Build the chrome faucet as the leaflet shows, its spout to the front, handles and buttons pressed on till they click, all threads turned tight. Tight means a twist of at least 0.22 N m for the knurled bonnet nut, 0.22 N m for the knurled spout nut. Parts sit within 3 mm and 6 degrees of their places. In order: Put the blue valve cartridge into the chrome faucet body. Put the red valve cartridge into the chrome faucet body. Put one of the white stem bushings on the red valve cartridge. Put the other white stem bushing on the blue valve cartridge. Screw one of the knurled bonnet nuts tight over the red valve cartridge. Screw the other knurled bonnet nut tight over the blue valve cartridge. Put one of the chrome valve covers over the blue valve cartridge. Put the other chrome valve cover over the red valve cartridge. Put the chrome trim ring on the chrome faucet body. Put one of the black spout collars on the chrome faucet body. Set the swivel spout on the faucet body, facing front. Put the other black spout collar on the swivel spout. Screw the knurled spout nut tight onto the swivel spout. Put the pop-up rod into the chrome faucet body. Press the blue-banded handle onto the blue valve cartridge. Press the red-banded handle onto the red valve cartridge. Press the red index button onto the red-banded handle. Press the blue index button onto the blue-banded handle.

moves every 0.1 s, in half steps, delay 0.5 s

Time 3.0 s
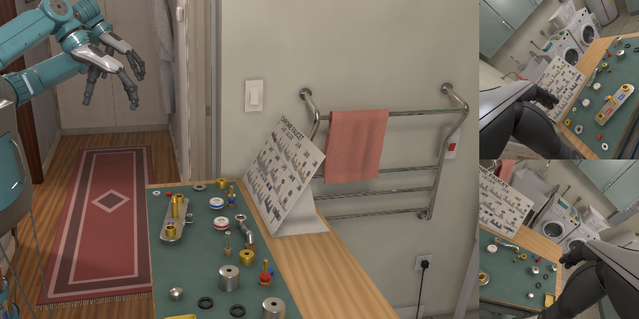C524 R430578509501600500599499485096t515488623i521606624m504606625e370555454 L413585608501600500401501515096t515512623i521394624m504394625e365581663

R500462500500500502500e498462504 L502462500500500502500e502464496
R500458500e496458504 L502460500e502462496
R500458500e496458504 L500458500e502462496
R502464500e496462502 L500462500e502466498
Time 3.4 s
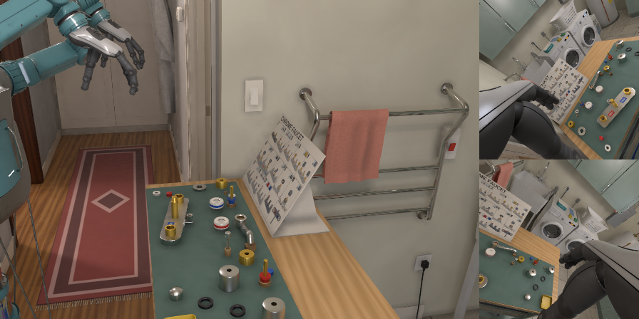C524 R430569509501600500599499485096t515488623i521606624m504606625e368547455 L413576608501600500401501515096t515512623i521394624m504394625e365573663

R502472500e498466498 L500470500e500470500
R502480500e500476498 L502480500e502480498
R500488500e500486498 L502490500e503492494
Le506504497
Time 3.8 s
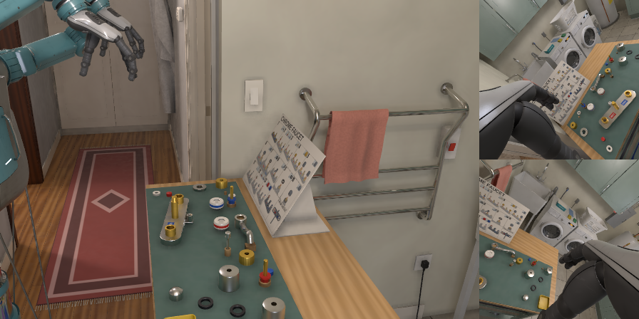C524 R430560509500600500599500485096t515488623i521606624m504606625e368539456 L413568608500600500401500515096t515512623i521394624m504394625e365566662

hold
hold
R500498500
hold
